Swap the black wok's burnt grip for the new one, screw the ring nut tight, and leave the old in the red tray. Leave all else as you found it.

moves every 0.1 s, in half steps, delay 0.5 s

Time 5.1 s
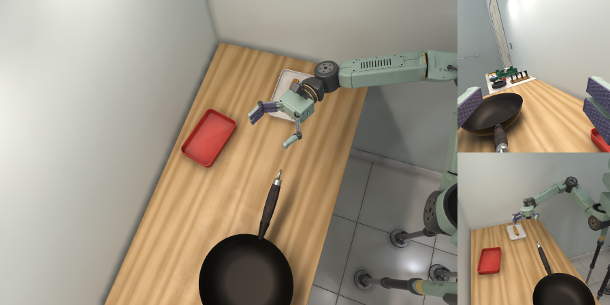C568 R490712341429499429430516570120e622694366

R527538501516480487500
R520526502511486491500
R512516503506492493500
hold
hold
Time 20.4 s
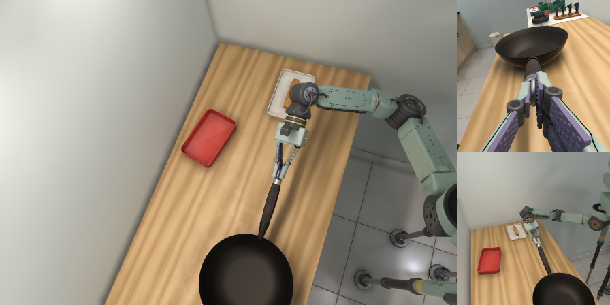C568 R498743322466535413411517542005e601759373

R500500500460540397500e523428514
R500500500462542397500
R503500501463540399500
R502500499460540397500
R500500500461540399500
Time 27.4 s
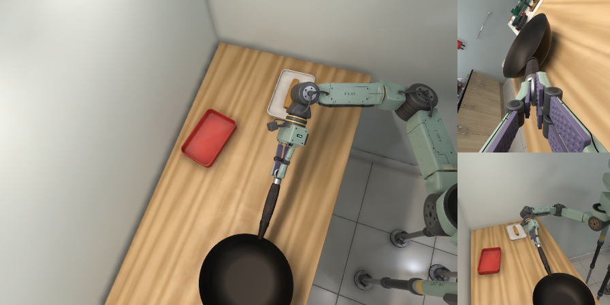C568 R498743323466535413448570549005e605748375

R500500500488512468500
R501500497474528431500
R500500500465536408500e525442517
R500500500461540399500
R499500503460542397500
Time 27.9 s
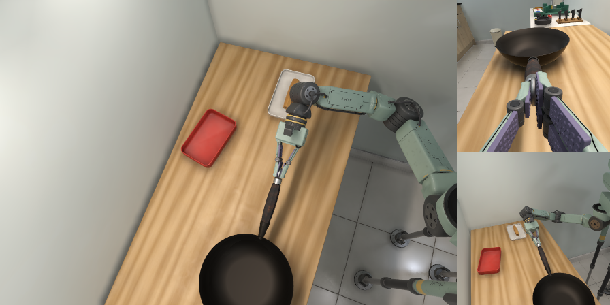C568 R498743323466534413408505538007e600762372

R500500500460540397500
R500500500460540397500
R500500500460542397500
R500500500462542397500
R501500502460540397500e513418499
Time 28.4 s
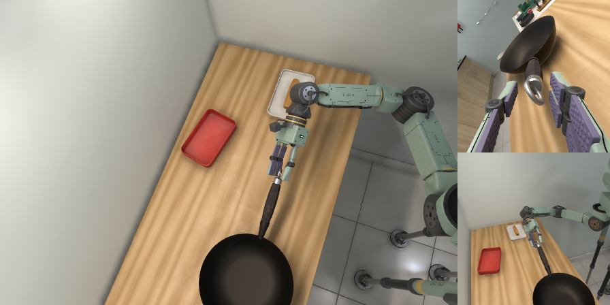C568 R498743323466535413447570548044e604752375

R500500500460540397484
R500500500461540399500
R502500499462540397460
R500500500462540397462
R500500500464538407500
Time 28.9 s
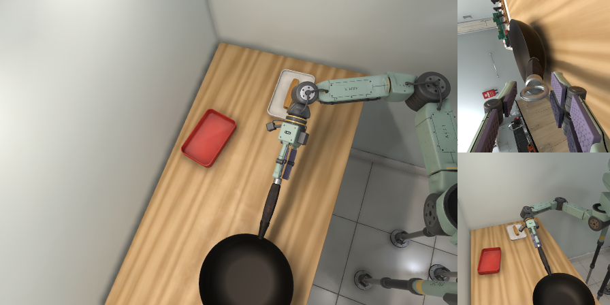C568 R498743323466535413541589519044e608734376

R500500500476526439500
hold
R500500500498500496500
hold
R500500500500500500500
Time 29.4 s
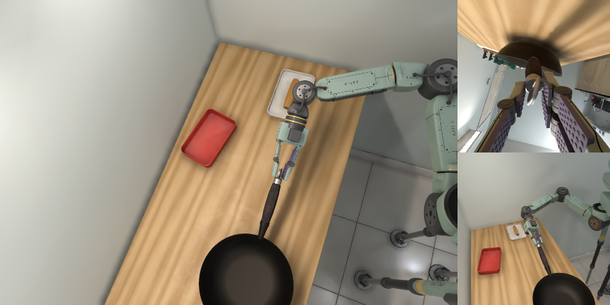C568 R498743323466535412594520472017e609714374

R500500500503498507500
R500500500516484541500
R500500500530470579500
R500500500538462599500e506570515
R500498500540460603500
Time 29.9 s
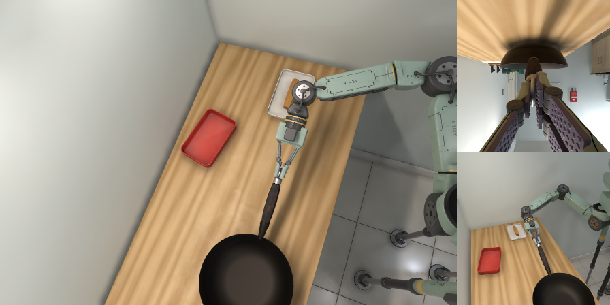C568 R498743323466535412593500464005e608708373

R500498500541458604500
R500498500540460603500
R500498500538460603500
R500498500538458603500
R500498500540458603500
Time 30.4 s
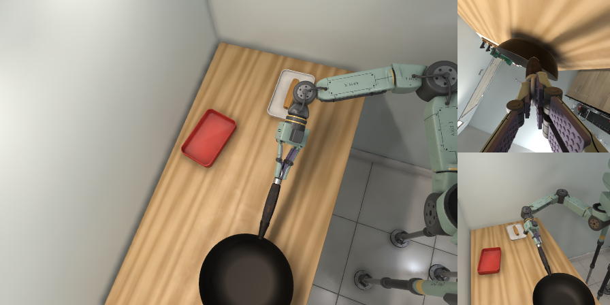C568 R498743323466535413583554490005e609718375

R500500500540458603500e484568494
R500500500537458601500
R500498500540458603500
R500498500539460601500
R502498499538460599500
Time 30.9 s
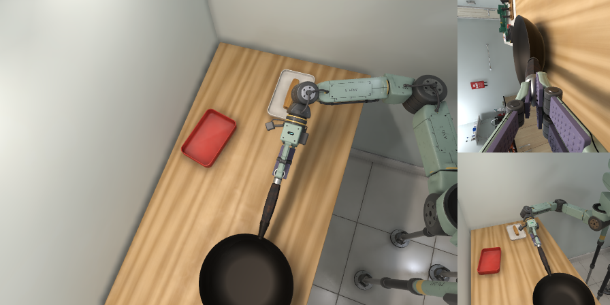C568 R498743323466535413503593536005e608738376

R500500500531466582500
R500498500524476560538
R500498500506494513500
R502498499488512468500
R500502500473528429500e522458515
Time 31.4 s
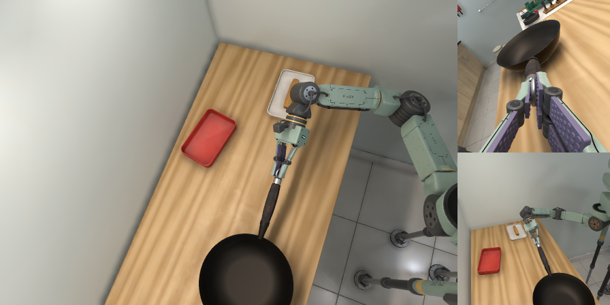C568 R498743323466535413421540547005e602756374

R500502500465536410500
R500500500461540399500
R500500500461540399500
R500500500461540399500e524430511
R500500500459542396500
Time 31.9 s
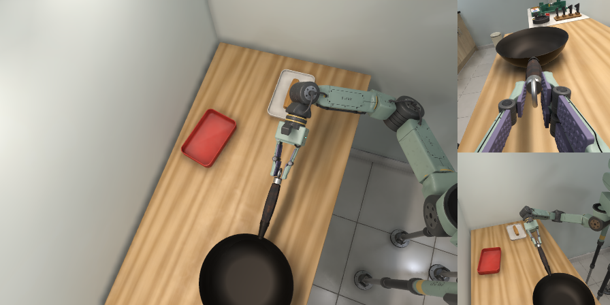C568 R498743323466535413412522543023e600761372

R500500500460542397500
R500500500462542397500
R501500502461540399500
R500500500461540399484
R500500500460540397500
